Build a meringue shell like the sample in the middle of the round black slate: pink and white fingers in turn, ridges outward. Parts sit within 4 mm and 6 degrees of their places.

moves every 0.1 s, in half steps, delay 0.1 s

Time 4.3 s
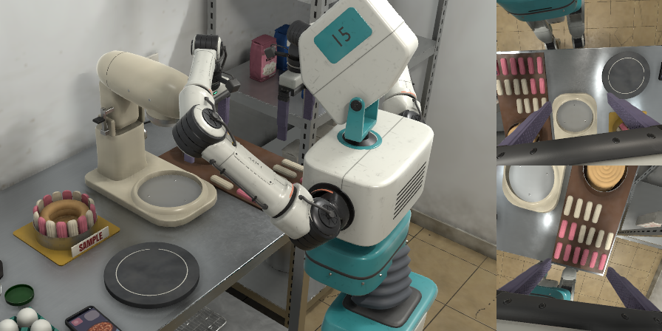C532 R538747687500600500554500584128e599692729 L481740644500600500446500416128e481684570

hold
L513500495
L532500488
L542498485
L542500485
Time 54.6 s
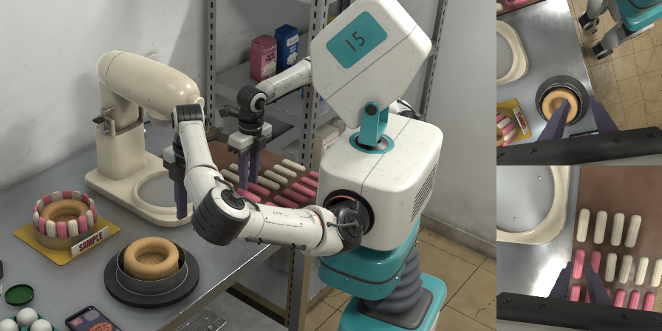C532 R508790681500600500565500576031e568715726 L474757590501600500573500432048e494697519

L474506520500424500500
L474506520500424500500e498482525
L474504520501424502500e500480526
L474502520501424502500e499484524
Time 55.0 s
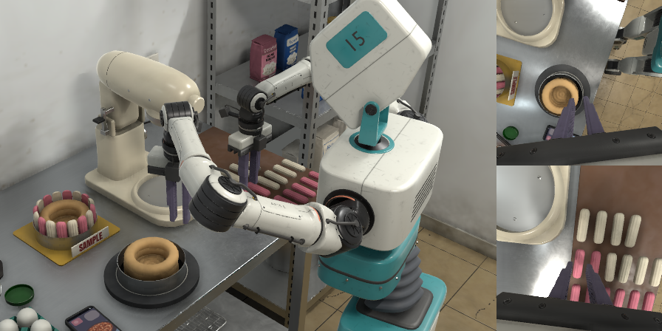C532 R508790681500600500565500576031e568715726 L468758595501600500599499483020e493694524

L473504518501424502500e493492525
L473506518500426500500e488502523
L472506521500426500500
L474506520501428502500
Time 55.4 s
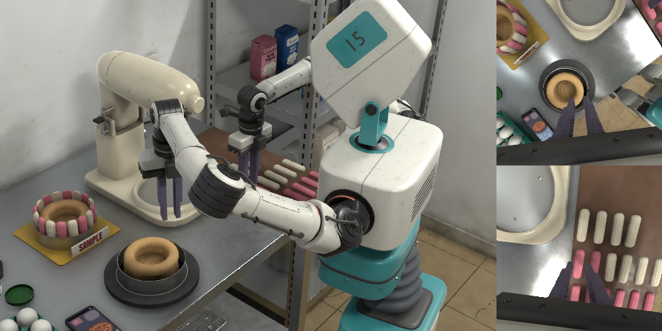C532 R508790681500600500565500576031e568715726 L461759600501600500588500547020e491692532

L480504515501442502500e492502517
L487502510500460500500e489510511
R500500500 L493500505500480500500e493508505
L496500502501494502500
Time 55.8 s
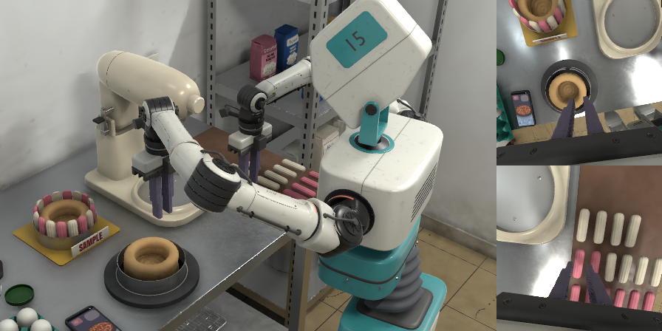C532 R508790681500600500565500576031e568715726 L457760603501600500563500577020e489693535

hold
hold
R499514498
R499528498
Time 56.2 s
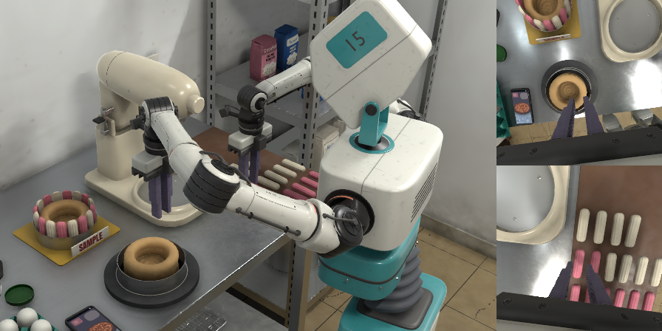C532 R508791681500600500565500576031e568715726 L457760603500600500563500578020e489693535

R499532498
R499530498
R500524500
R500516500
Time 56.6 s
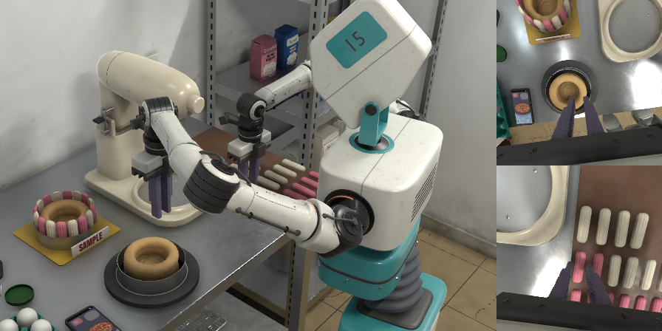C532 R508797681500600500565500576031e567718726 L457760603500600500563500578020e489693535

R500508500
hold
hold
hold
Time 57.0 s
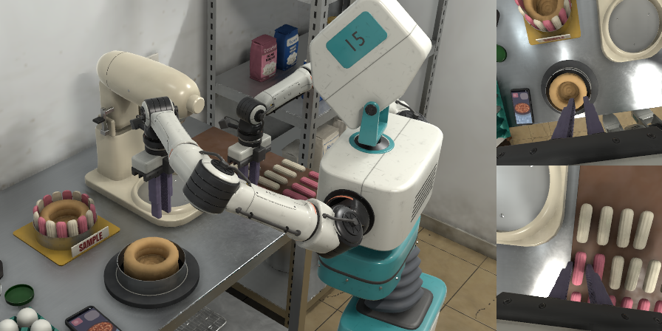C532 R508799681500600500565500576031e567719726 L457760603500600500563500578020e489693535

R500500500500500500492
hold
hold
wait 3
R499486498 L511500506507500495500
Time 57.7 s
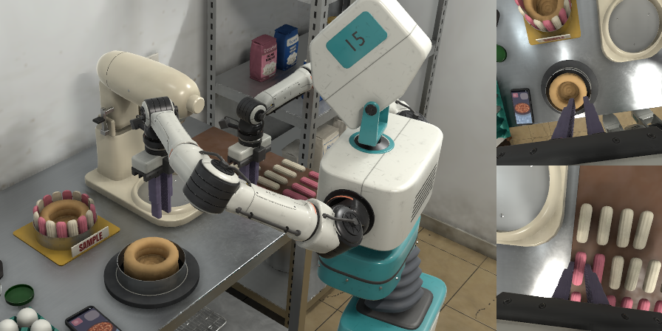C532 R508799681500600500565500576024e567719726 L457760603500600500563500578020e489693535

R499460498 L530502520518500486500
R494438485495512504500e507470497 L553504532530500474500
R489430463486532508500e513468499 L572504546542500465500
R481438441477548512500e511478500 L580500551549500462500
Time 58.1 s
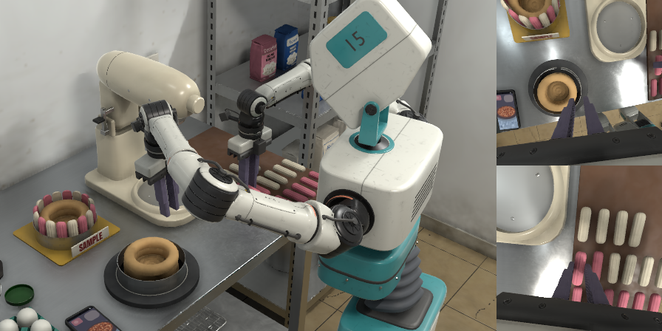C532 R507789678497600497571504571024e568713726 L466760608514598517561478576020e488699527

R478460427469560513500e510494504 L581498552551500461500
R474478420462566512500e512502508 L569496545543500464500
R472484419458568509500e508510508 L551496533532500473500
R472484419457566505500e505512507 L530496520520500485500
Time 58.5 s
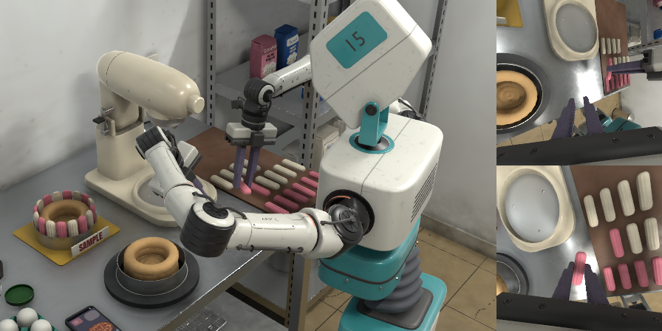C532 R502781662482596477593524528024e570713727 L482760618538579547550439562020e488710518

R474484418452564501500e502512506 L512498508508500492500
R476482417449562498500 L503500501
R474482418446558497500
R474480420445554493500
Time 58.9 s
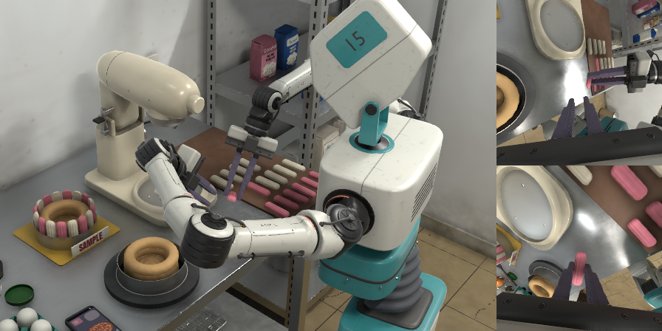C532 R497777646468586460594525478024e570715727 L484759620542574552547433558020e488711517

R473474420448548490500
R473468431457536492500
R475466447473520494500e477492482
R479466461488510497500
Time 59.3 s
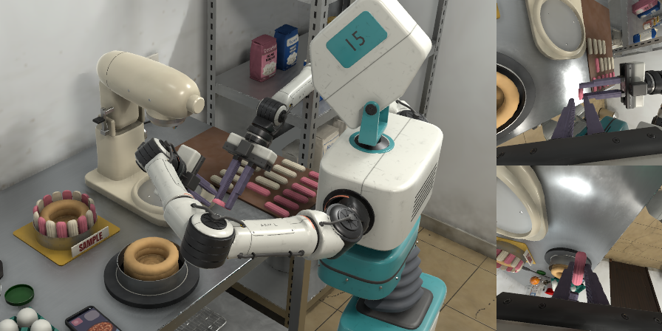C532 R490772629455570444580504441024e567717726 L484760620542574552547433558020e488711517

R480470474496504500500
R487478484
hold
R500498500
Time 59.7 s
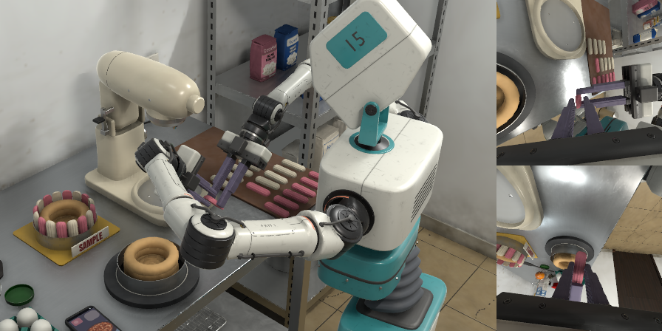C532 R486765622454567442578499437024e562714722 L484759620542574552547433558020e488711517

hold
hold
L500500500500500500492
hold
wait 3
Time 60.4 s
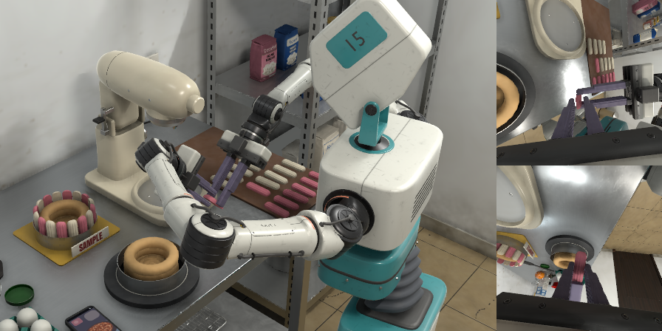C532 R486765623454567442578500437024e562714722 L484759620542575552547433558012e488711517

hold
hold
hold
R500500500500500500507
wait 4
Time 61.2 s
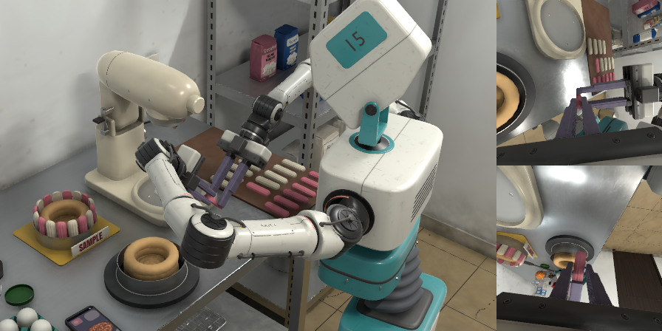C532 R486765623454567442578500437031e562714722 L484759620542575552547433558012e488711517

hold
R507492510
R520474526503498501500
R522476552515486504500 L497500499499500503500
R517498580536470508500 L491502495492500508500
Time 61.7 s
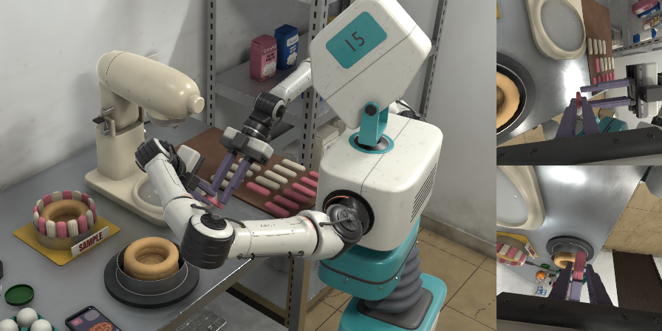C532 R488762625454568443578500437031e565713724 L484760620542574552547433558012e488711517

R510520596550456511500 L483502492485500511500
R504530602554446510500 L476502489480500515500
R502534606554440505500 L470502487477500518500
R500534607554438503500e491496493 L465502484474500522500
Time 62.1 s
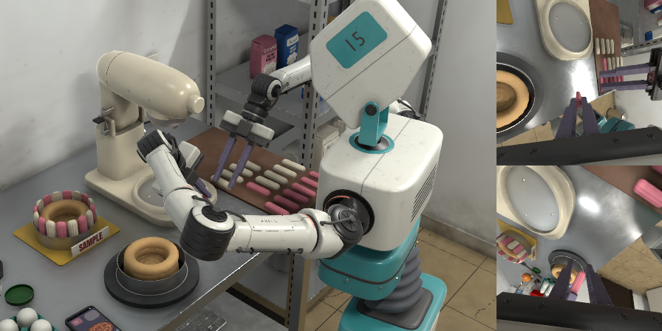C532 R491765645464582455592523468031e570714727 L481760618536582544552443564012e488708520

R498534607550436500500e486490488 L462500482471500523500
R495534611549434497500 L464500481471500523500
R492532614544432492500 L462500482471500523500
R490532615541432489500 L462500482471500523500
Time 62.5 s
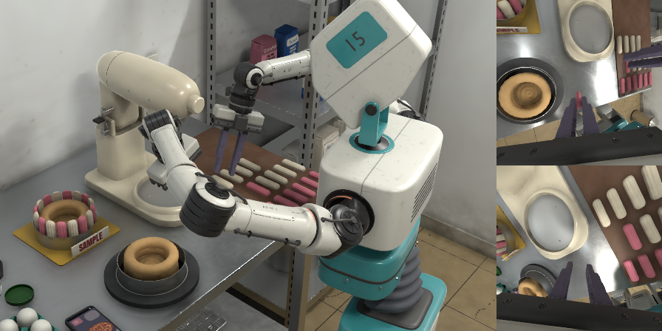C532 R491773672483596478592524532031e566714725 L472760614519596523560470574012e488698530

R492540608536436487500 L467498484474500522500e506464539
R492556593530444485500 L472496486477500518500e508470534
R493562566521462489500 L477498488482500514500e505480528
R495560535511482495500 L483500492489500509500
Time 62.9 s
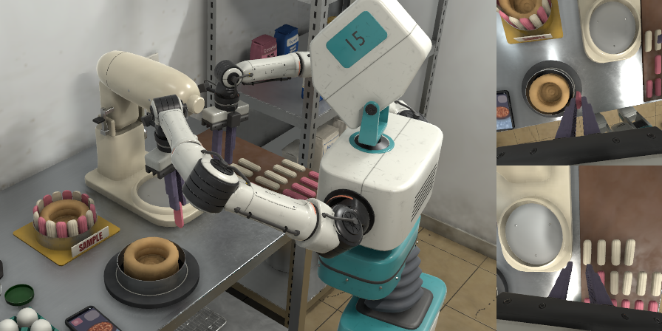C532 R489783694499600497569503572031e560718721 L465759610504600505563494578012e489692538

R497542512506494499500 L491498495493500505500
R499520503 L497498497497500503500
hold
R500500500500500500500
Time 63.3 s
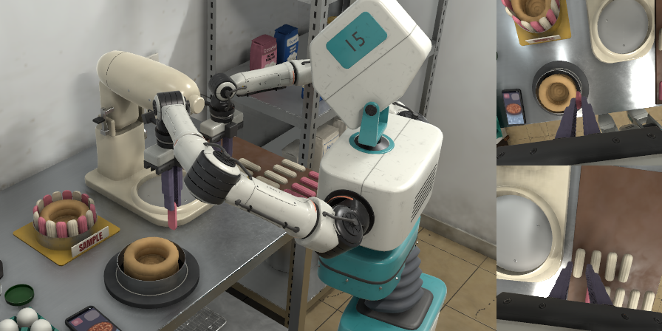C532 R489790696500600500565500576031e559720721 L463759609500600500563500578012e489691539

hold
hold
R498510501 L500518500
R498518501 L500536500
R500522500 L500548500
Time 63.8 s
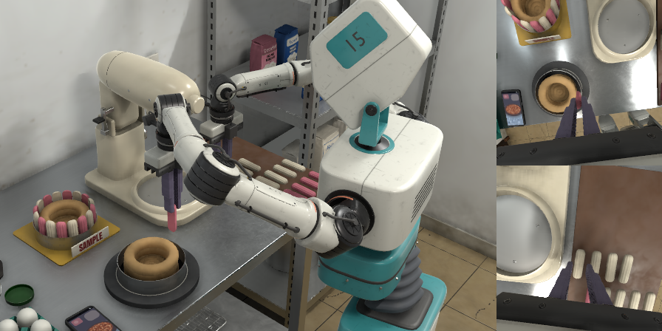C532 R488792697500600500565500576031e559721721 L463763609500600500563500578012e489692539

R502520499 L500552500
R500518500 L500552500
R500518500 L499550498
R500518500 L499546498
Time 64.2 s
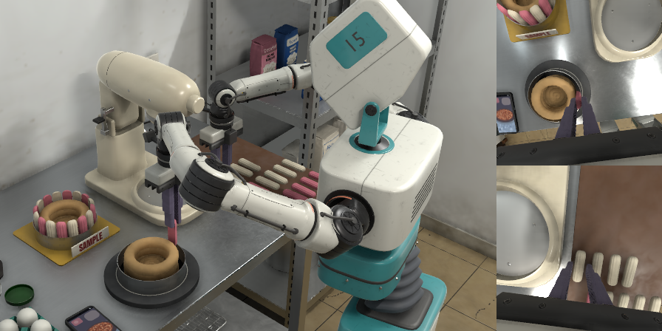C532 R489796696500600500565500576031e559723721 L463775609500600500563500578012e486696539

R500514500 L499540498500500500500e493508505
R500510500 L500530500
R500508500 L501518502
L500508500
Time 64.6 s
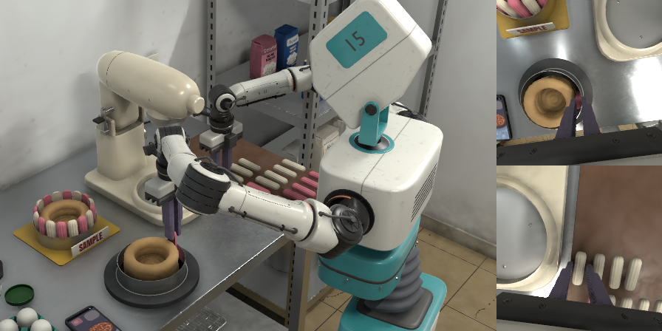C532 R489799697500600500565499576031e559724721 L463781609500600500563500578012e485698539

hold
R500500500
hold
R500500500498500501493 L500500500500500500508
hold
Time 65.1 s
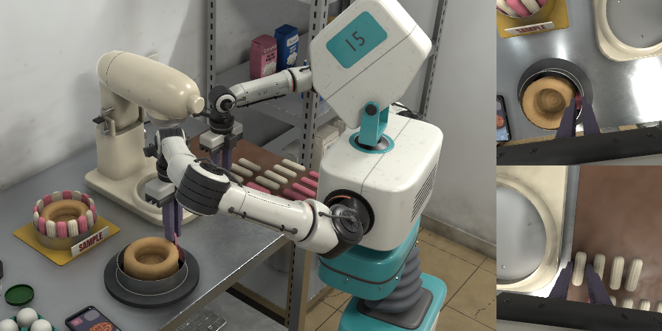C532 R489799696500600500565500576031e559724722 L463782609500600500563500578012e485698539

hold
hold
hold
hold
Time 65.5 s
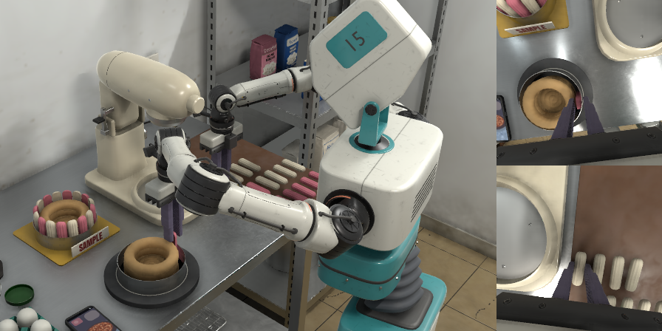C532 R489799696500600499565500576024e559724722 L463782609500600500563500578020e485698539

R500496500 L500494500
R500472500 L500472500
R499444494499504503500 L506446504505500496500
R501430471492518506500 L532434515523500482500
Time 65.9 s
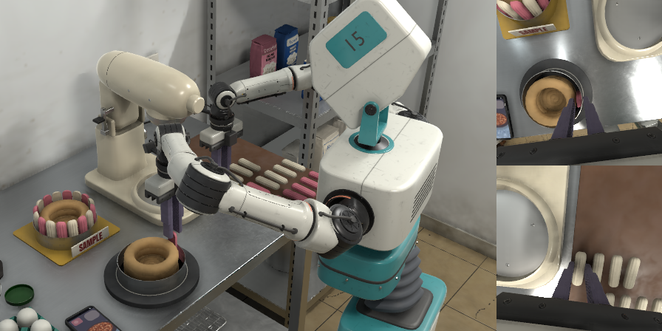C532 R488793696499600499566501575024e560722722 L463776610501600501563498578020e486697538

R502432443484536509500e518470507 L557438528542500467500
R503452416475554513500e523482514 L574448536555500455500
R504472396467564514500e528494519 L578456541559500451500
R506482391459568511500e526504519 L565464535552500458500
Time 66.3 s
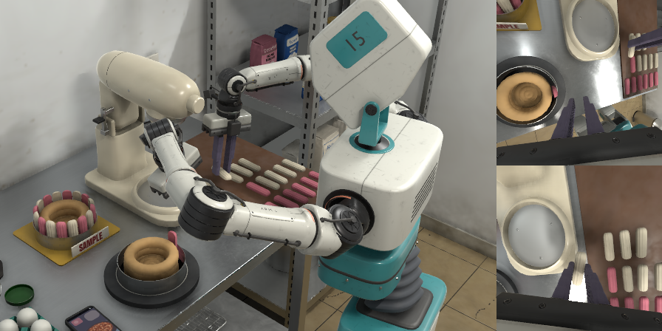C532 R489783682489598487585516549024e563718724 L476765616526591533557458571020e487702526

R504482392455568506500e526508519 L545472524537500469500
R505484389451566503500 L524486511519500483500
R505484389448564500500 L508496503
R503482390446562495500 L503500501502500499500
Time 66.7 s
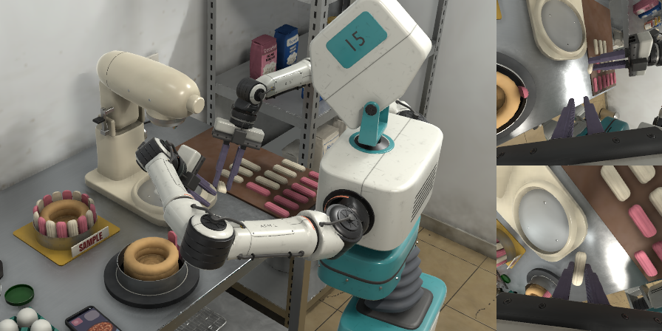C532 R490779657471589465596528493024e568719727 L484760620541575552547434558020e488712517

R504480392444558491500
R501478395446552490500
R499474405450544491500e485500489
R492468425465528493500e481490486
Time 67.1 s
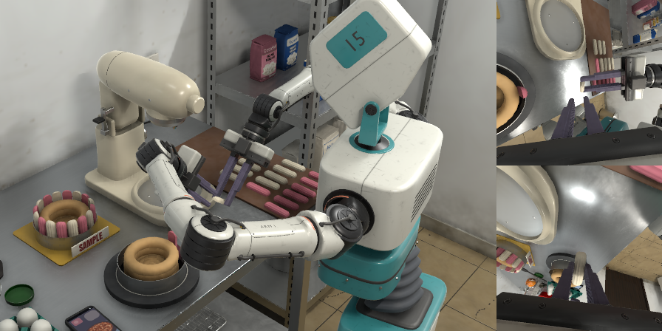C532 R490773632456571446582507442024e567720727 L484760620542574552547433558020e488712517

R484464448481514495500
R483466466
R484472478
R491484489498500501500
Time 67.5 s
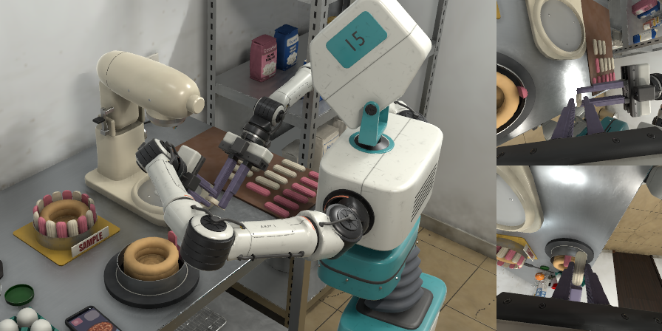C532 R487766623454568443578500437024e563718724 L484760620542574552547433558020e488712517

hold
R500500500
R500500500
L500500500500500500491
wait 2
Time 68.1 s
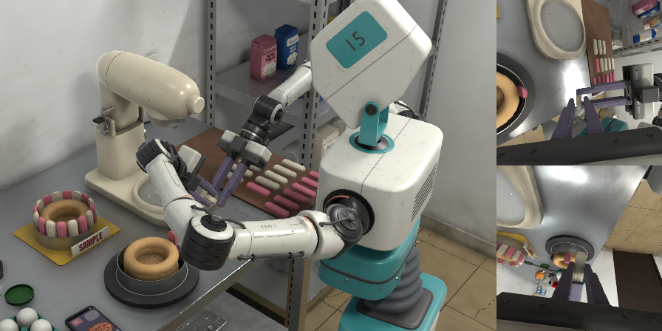C532 R486765622453567442578500437024e562717723 L484760620542575552547433558020e488712517

hold
hold
hold
R500500500500500500508
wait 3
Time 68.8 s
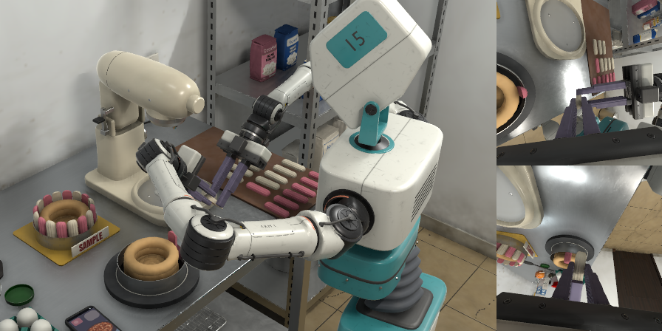C532 R486765622453567442578500437024e562717723 L484760620542574552547433558012e488712517

hold
hold
R507492510
R519476524503498501500
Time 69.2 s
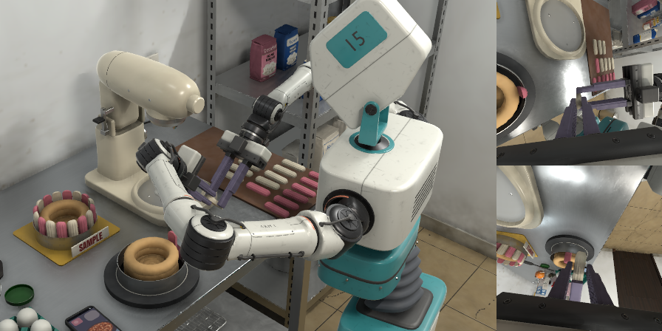C532 R487764623454567442578500437032e563717723 L484760620542574552547433558012e488712517

R535478542517486504500 L497500497499502503500
R551498554536468508500 L492500492495504509500
R558518560550456511500 L486500487489508515500
R558528560554448510500 L481502482485510522500
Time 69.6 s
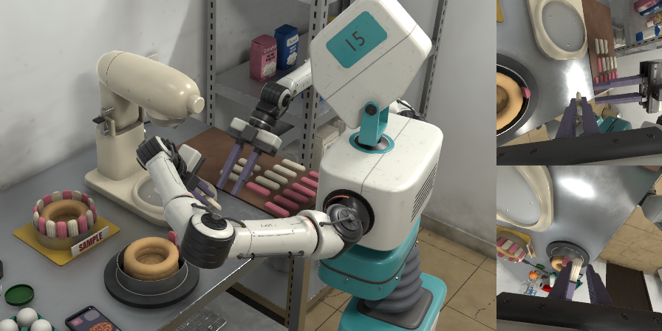C532 R495763633459575448586514452032e569715727 L483760619539578549551437559012e488711517

R557532558553442506500 L477502477481514526500
R557534558552440504500e508482499 L474502474478516529500
R558534560550438500500e505480496 L471502473478516529500
R558532560548436495500 L472502471477518527500e504464524
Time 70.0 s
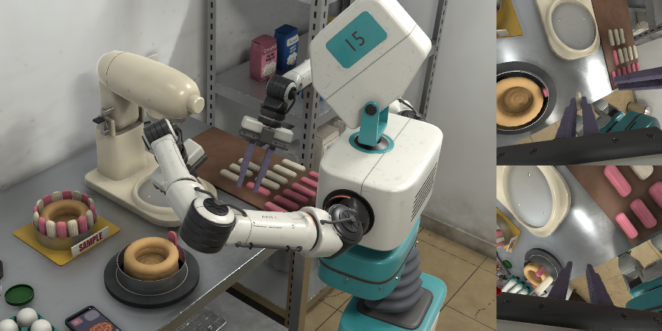C532 R510770647475592469595529509032e572711728 L477760613525592531570461560012e488704523

R556530559544434492500 L470500471475518528500
R557532558541432489500 L471498473474518526500
R557542556535436485500 L474498474477518523500
R550558551528444484500 L477498477478516520500
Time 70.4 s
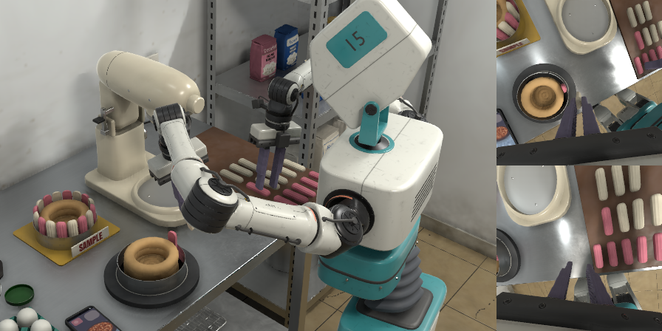C532 R523778660493599491579511560032e572711727 L471760607509599511584487553012e489697528

R535562535521458487500 L481498482483512516500
R517556519512478493500 L486498488487508510500
R505540507e493510499 L492500492492504506500
hold
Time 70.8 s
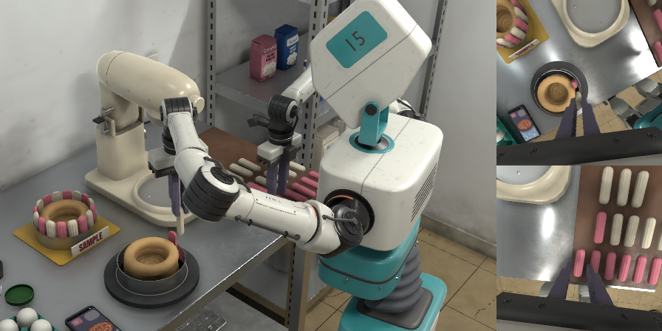C532 R527789665500600500565500576032e570715727 L468760604501600500587499548012e489695531

R500502500500500500500
hold
L500500500
R499504498 L500510500
R501512497 L500526500
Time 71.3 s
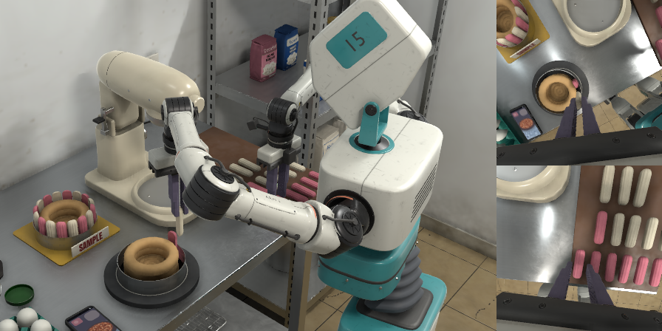C532 R527790665500600500565500576032e569715727 L468760604500600500588500548012e489695532

R500518500 L499542498
R500520500 L500548500
R500520500 L500552500e493512499
R500518500 L498552501e494510501
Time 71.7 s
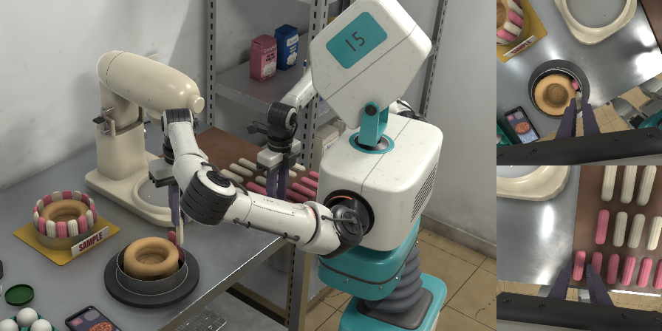C532 R527794665500600500565500576032e569717727 L468768603500600500588500548012e488698531

R500516500 L498548501
R500514500 L498544501
R500512500 L500534500
R500510500 L500522500
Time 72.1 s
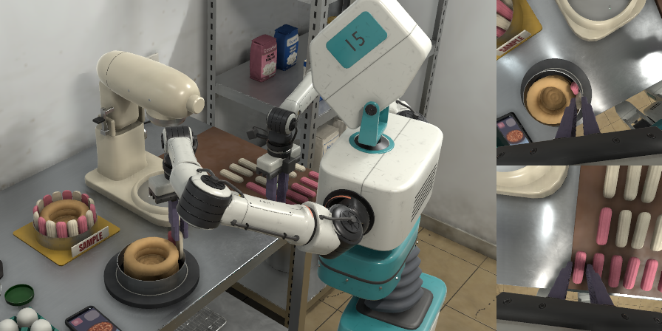C532 R527797665500600500565500576032e568719727 L467779604500600500588500548012e486701532

R500506500 L500512500
hold
hold
R500500500 L500500500500502500500
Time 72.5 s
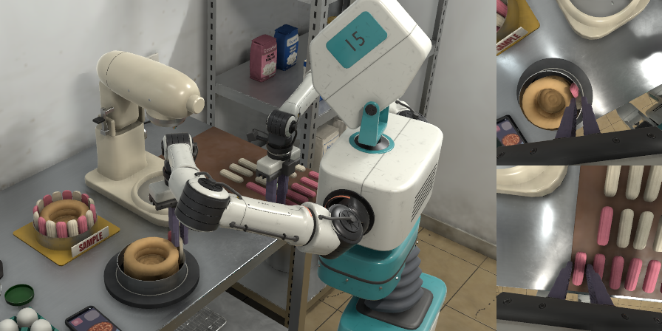C532 R527799665500600500565500576032e568719727 L467782604500600500588500548012e485702532

hold
hold
R500500500500500500491 L500500500500500500508
hold
hold
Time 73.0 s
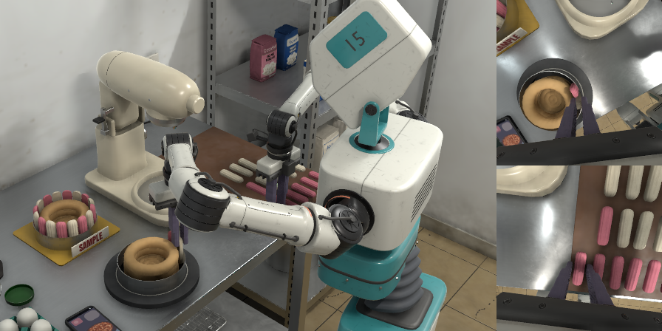C532 R527799665500600500565500576032e568719727 L467782604500600500588500548012e485702532

hold
hold
hold
R500486500 L500488500
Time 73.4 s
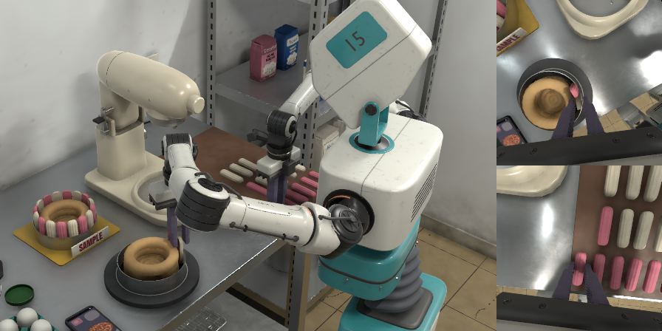C532 R527799665500600500565500576024e568719727 L467782604500600500588500548020e485702532

R499460498 L500466500
R491440489493512505500 L508448508508494494500
R473430472485532511500 L522438521521486482500
R459440459477550512500e512478502 L534444533531478471500
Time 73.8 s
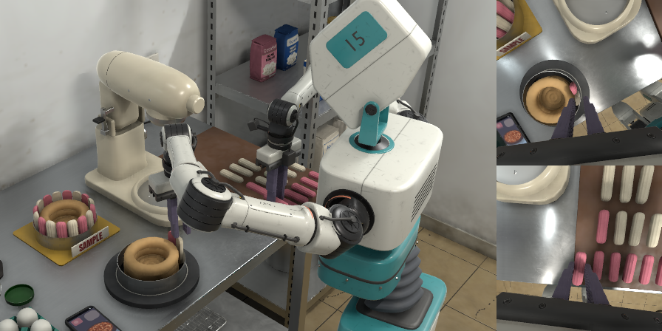C532 R525787662496600495574507567024e570715727 L470772606506600508585491552020e487701529

R449460448469560513500 L544458542537472460500
R445476443463566511500 L548468547539470455500
R443482442458566509500 L548468547538470451500e506536463
R443484444455564506500 L541470541533476455500
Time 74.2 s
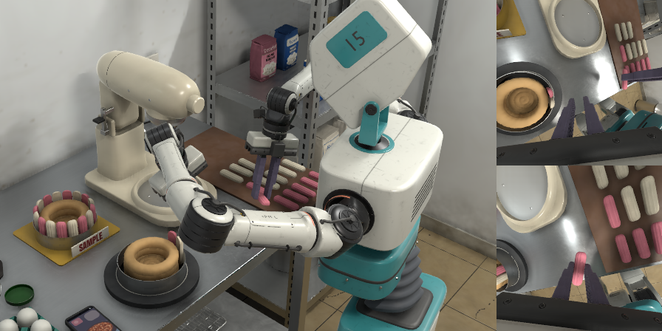C532 R513780650480595474594526521024e571715728 L480763615532586539562450560020e488708520

R445484443453564503500 L530476531525482466500
R443482444449562498500e496518502 L519486518513490479500
R445482443447558494500 L508494508505496491500
R445480443447554492500
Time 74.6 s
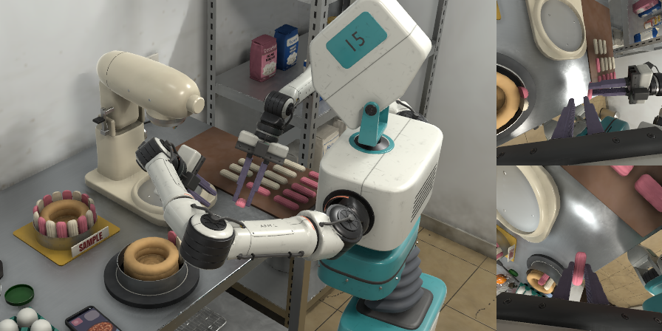C532 R502777639466583457593524472024e570719728 L484760620542575552547434558020e488711517

R445474443449548491500
R452468449457536492500
R462466457474520496500
R471466467487510499500
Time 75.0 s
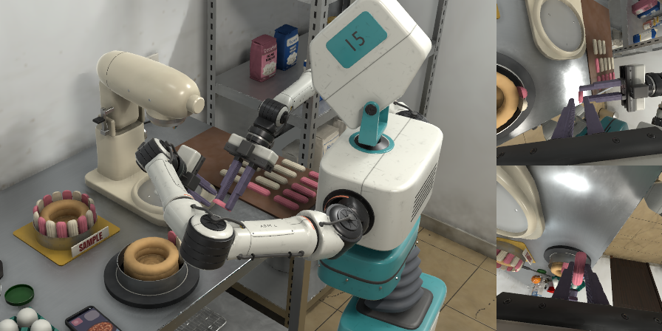C532 R491771627455569443579502439024e566724727 L484760620542574552547433558020e488712517

R481468476
R487478486
R495492493
hold
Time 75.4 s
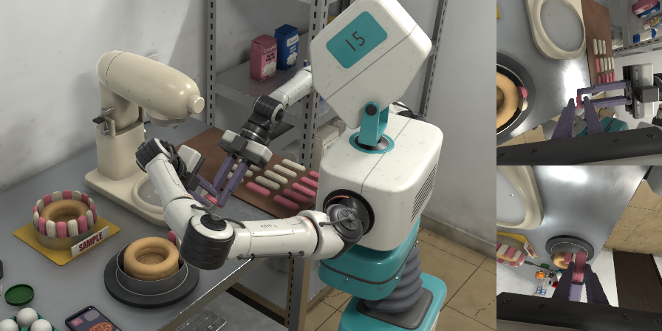C532 R487765623453567442578500437024e562722723 L484760620542575552547433558020e488712517

R500500500
hold
L500500500500500500492
hold
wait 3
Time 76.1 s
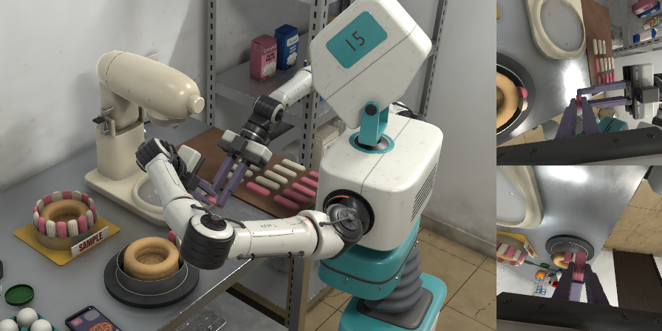C532 R487765623453567442578500437024e561722723 L484760620542575552547433558012e488712517

hold
hold
hold
R500500500500500500508
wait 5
